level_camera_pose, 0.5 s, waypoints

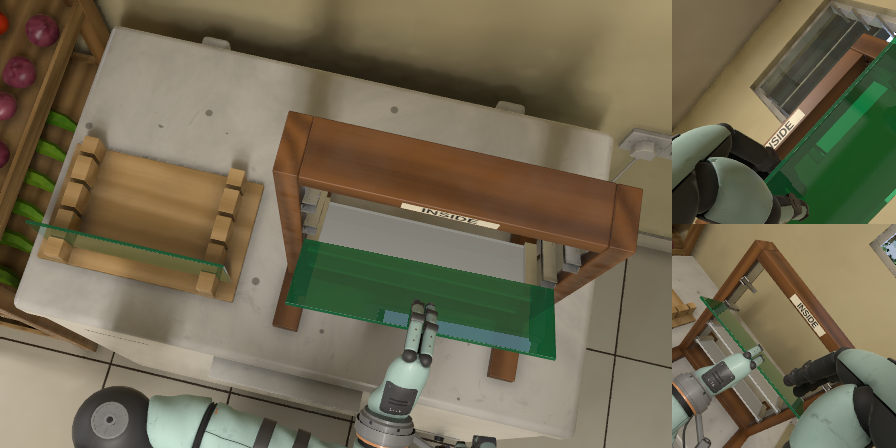R 125 673 -45, 0 100 0, 8 0 100, 81, tips 13 -10 103, 18 89 104, 3 90 105. L 114 833 150, 21 27 94, -8 96 -26, 0, tips 13 -35 105, 20 -46 105, 5 -46 105. Base. Camera 2026, 2 96 29, 100 -2 0
R531668239500600500508500600081t500500500i500500500m500500500 L529708287521527594492596474000t500500500i500500500m500500500 B500500500

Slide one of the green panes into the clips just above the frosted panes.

L530712294522530593489595471000t507461473i495520489m499520487
